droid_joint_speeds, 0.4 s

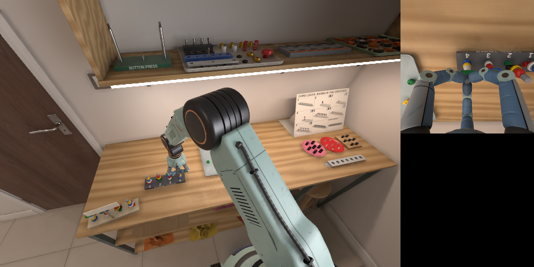R joints -27 45 96 -3 36 -33, 472 244 78, 0 0 -100, 46 89 0, 7, tips 0 -12 131, 11 6 131, -9 5 131. Torso joints 320. Base. Camera 48 197 774, 70 -11 -71, -16 -99 0

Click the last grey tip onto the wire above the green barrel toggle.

[0.00, 0.03, -0.01, 0.00, -0.02, 0.00, 1.00, 0.000, 0.000, 0.000, 0.000, 0.000, 0.000, 0.000, 0.000, 0.000, 0.000, 0.000, 0.000, 0.000]
